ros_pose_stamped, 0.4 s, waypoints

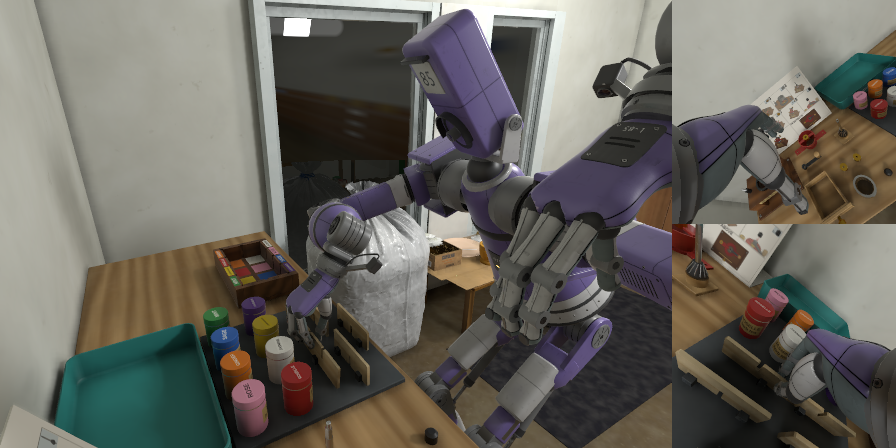R 524 26 48, -1 0 -100, 98 19 -1, 1, tips 15 37 124, 20 53 126, 4 52 124, -13 50 123. L 436 442 359, 0 0 -100, -100 0 0, 96, tips 15 12 123, 21 -106 124, 4 -106 125, -13 -107 122. Base. Camera 700 628 528, -34 -87 -36, -93 37 -3
right_pose: {position: {x: 0.5239, y: 0.0255, z: 0.0475}, orientation: {x: -0.635, y: -0.773, z: 0.003, w: 0.002}}
right_gripper: {position: 0.0009}
right_thumb: {thumb_x: 0.0152, thumb_y: 0.0366, thumb_z: 0.1238}
right_index: {index_x: 0.0204, index_y: 0.0530, index_z: 0.1257}
right_middle: {middle_x: 0.0039, middle_y: 0.0520, middle_z: 0.1244}
right_ring: {ring_x: -0.0130, ring_y: 0.0497, ring_z: 0.1227}
left_pose: {position: {x: 0.4361, y: 0.4417, z: 0.3592}, orientation: {x: 0.707, y: -0.707, z: 0.000, w: 0.000}}
left_gripper: {position: 0.0960}
left_thumb: {thumb_x: 0.0150, thumb_y: 0.0120, thumb_z: 0.1231}
left_index: {index_x: 0.0211, index_y: -0.1057, index_z: 0.1242}
left_middle: {middle_x: 0.0040, middle_y: -0.1062, middle_z: 0.1253}
left_ring: {ring_x: -0.0125, ring_y: -0.1069, ring_z: 0.1215}
base: {forward: 0.0000, left: 0.0000, turn_left: 0.000}

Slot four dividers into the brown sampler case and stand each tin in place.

right_pose: {position: {x: 0.5240, y: 0.0232, z: 0.0917}, orientation: {x: -0.635, y: -0.773, z: 0.002, w: 0.002}}
right_gripper: {position: 0.0000}
right_thumb: {thumb_x: 0.0162, thumb_y: 0.0476, thumb_z: 0.1208}
right_index: {index_x: 0.0202, index_y: 0.0477, index_z: 0.1236}
right_middle: {middle_x: 0.0040, middle_y: 0.0503, middle_z: 0.1235}
right_ring: {ring_x: -0.0120, ring_y: 0.0468, ring_z: 0.1207}
left_pose: {position: {x: 0.4360, y: 0.4416, z: 0.3593}, orientation: {x: 0.707, y: -0.707, z: 0.000, w: 0.000}}
base: {forward: -0.0001, left: 0.0000, turn_left: 0.000}
